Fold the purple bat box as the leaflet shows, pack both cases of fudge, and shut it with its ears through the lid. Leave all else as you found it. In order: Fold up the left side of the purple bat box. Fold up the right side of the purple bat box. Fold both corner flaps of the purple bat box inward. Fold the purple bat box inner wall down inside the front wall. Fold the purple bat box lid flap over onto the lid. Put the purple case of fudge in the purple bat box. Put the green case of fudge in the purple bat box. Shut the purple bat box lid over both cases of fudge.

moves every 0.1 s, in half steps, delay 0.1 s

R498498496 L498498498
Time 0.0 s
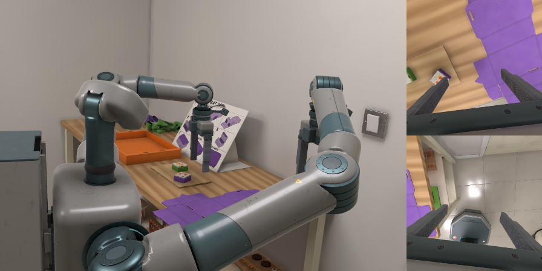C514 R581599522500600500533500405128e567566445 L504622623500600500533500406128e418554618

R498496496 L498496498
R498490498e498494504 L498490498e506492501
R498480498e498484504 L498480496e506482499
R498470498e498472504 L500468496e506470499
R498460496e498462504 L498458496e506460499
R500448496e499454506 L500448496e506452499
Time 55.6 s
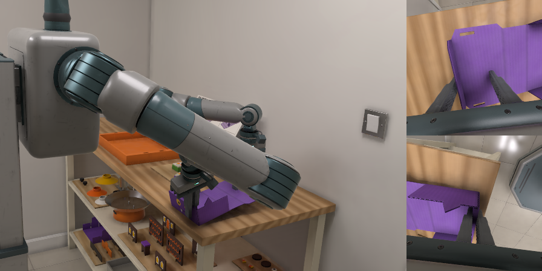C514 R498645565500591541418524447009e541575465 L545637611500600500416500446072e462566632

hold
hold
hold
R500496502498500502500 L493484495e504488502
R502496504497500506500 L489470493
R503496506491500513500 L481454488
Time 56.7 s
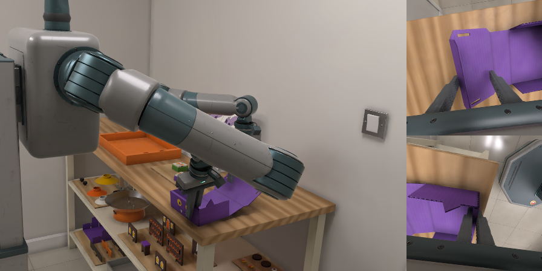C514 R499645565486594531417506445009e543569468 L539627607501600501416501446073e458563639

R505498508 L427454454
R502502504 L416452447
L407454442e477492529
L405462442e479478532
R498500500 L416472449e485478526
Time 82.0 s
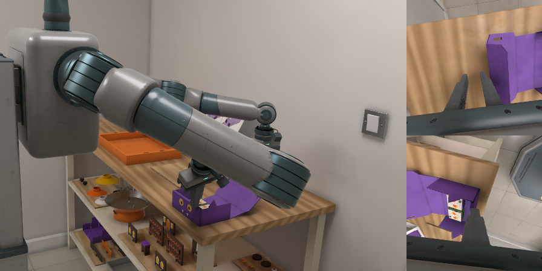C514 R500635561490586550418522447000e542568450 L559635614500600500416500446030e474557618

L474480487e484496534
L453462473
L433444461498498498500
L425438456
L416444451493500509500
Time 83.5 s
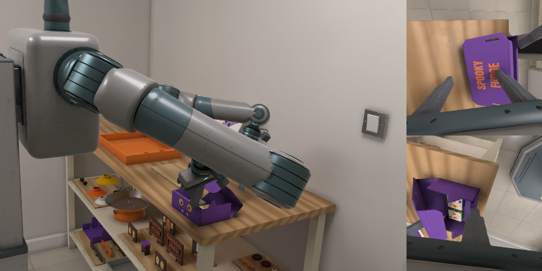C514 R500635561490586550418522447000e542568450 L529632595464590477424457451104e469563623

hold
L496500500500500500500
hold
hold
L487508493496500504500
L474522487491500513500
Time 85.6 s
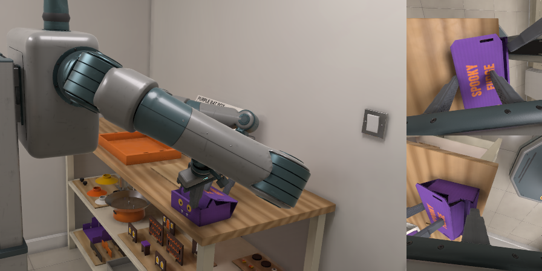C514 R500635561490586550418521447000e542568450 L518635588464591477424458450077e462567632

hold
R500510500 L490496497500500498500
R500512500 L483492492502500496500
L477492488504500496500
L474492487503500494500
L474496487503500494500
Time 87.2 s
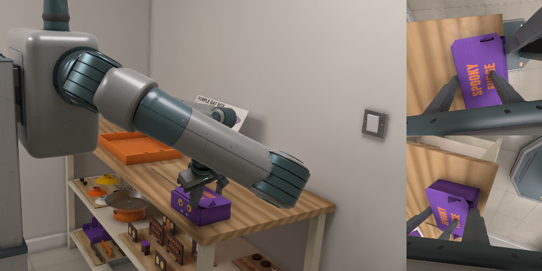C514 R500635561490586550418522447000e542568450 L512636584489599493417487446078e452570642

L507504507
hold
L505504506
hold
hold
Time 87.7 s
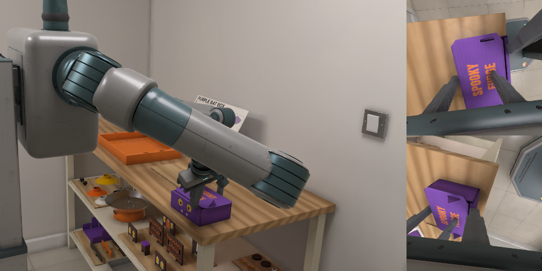C514 R500635561490586550418522447000e542568450 L513636585490599493417487446084e453569642

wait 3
R500508500 L500494500
R500504500 L500484500
R500492500 L500462500
R500478498496500500518 L498440502e509464511
R507458487488502501500 L491424511
R515442476480502500523 L484418520
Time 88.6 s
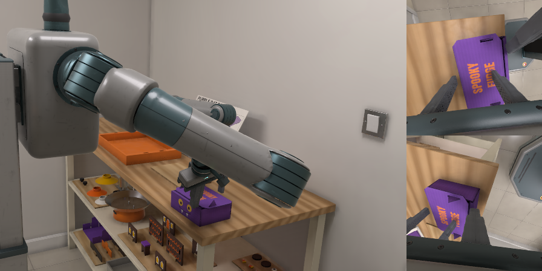C514 R501632560490587548418520447018e543566451 L513629586490599494417488446084e453565643

R526436463472502501500 L475418533
R535436454468502502517 L469424546
R544440447468504502500 L462432555
R550446444468504502518e518426500 L458442559
R549456450474502501500e513434494 L462454555
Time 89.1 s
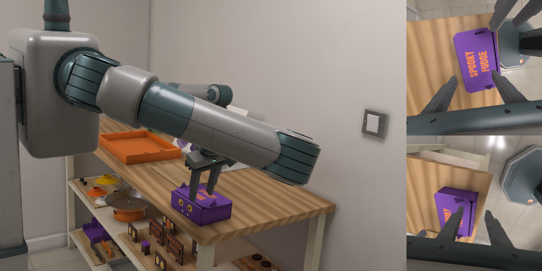C514 R507622553490594533417510446066e547553452 L508616593490599494417488446084e448558651

R540468459480502500500e510452495 L467468546e468468536
R525480475 L477482531e481472524
R513490487492500501500 L488490515
R505496493496500500500
hold
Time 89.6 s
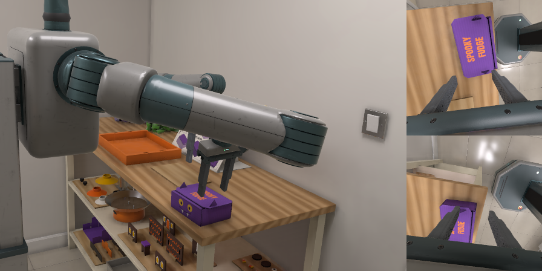C514 R514617547490597523416504446070e548546451 L504611600490599494417488446084e444553657

hold
hold
hold
hold
hold
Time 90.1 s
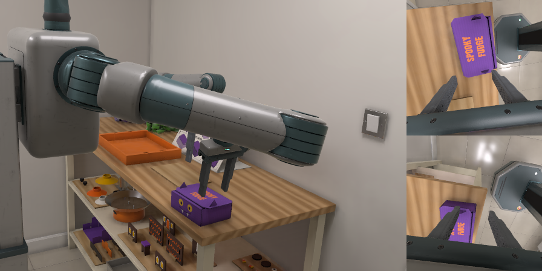C514 R514617546489597522416503446070e548546451 L504610600490599494417488446084e444553657

hold
hold
hold
hold
hold
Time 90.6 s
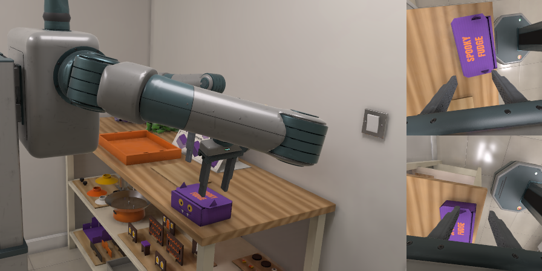C514 R514617546490597522416503446070e548546451 L504610600490599494417488446084e444553657

done
